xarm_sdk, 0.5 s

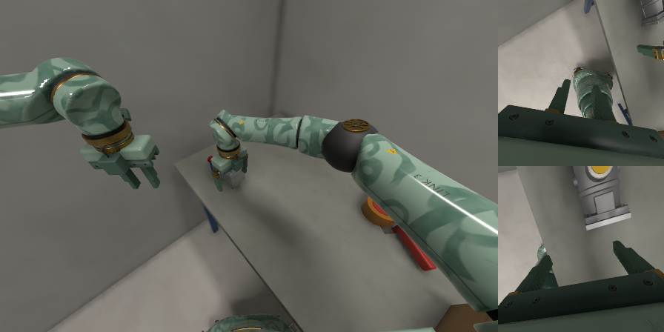R 540 35 114, 0 0 -100, 68 -73 0, 105. L 417 230 258, 0 0 -100, 0 -100 0, 37. Base. Head -3 46. Camera 156 -4 570, 70 -4 -72, -5 -100 0
right.set_servo_cartesian([540.1, 34.7, 114.2, 180.0, 0.2, 42.9])
right.set_gripper_position(815)
left.set_servo_cartesian([416.5, 229.9, 258.1, 179.8, 0.2, -0.1])
left.set_gripper_position(283)
base.move(0.0, 0.0, 0.0)
head.move(-3.1, 45.9)

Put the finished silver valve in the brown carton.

right.set_servo_cartesian([540.3, 34.9, 114.3, 180.0, 0.2, 43.0])
left.set_servo_cartesian([416.6, 229.8, 258.1, 179.8, 0.2, -0.1])
base.move(17.9, 9.9, -0.2)
